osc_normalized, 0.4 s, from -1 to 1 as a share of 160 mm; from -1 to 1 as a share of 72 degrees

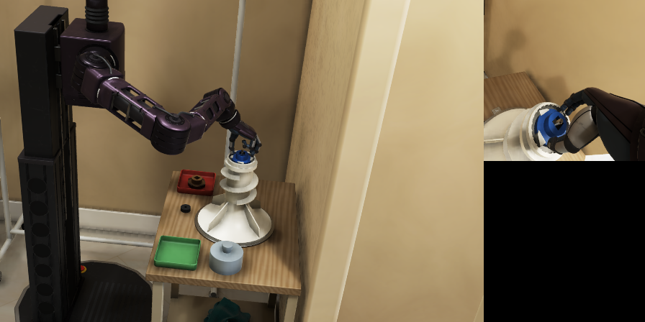R 503 -66 270, 0 0 -100, 96 26 0, 48, tips 13 9 105, 19 70 106, 5 69 105, -8 34 54, -18 33 49. Base. Camera 472 -1764 1208, 2 87 -50, 99 4 10

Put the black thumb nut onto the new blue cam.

[-0.108, 0.027, 0.189, 0.021, -0.037, 0.080, -0.20, 0.000, 0.000, 0.000, 0.000, 0.000, 0.000, 0.000, 0.000, 0.000, 0.000, -0.009, 0.011, -0.002, 0.004, 0.008, 0.000, 0.000, 0.000]
